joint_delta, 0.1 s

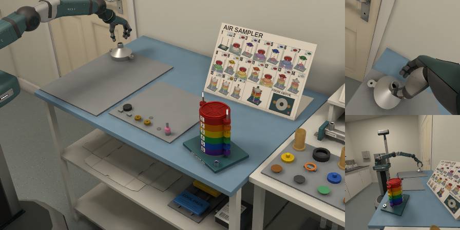R joints -85 71 35 37 14, 107 803 113, -14 4 -99, 28 96 -1, 43, tips 15 18 125, 21 76 125, 4 76 126. Torso joints 670. Base. Camera 1645 -703 1085, -53 64 -56, 79 60 -6

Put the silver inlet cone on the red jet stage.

R500506499494500500t500500500i500500500m500500500 B500500500
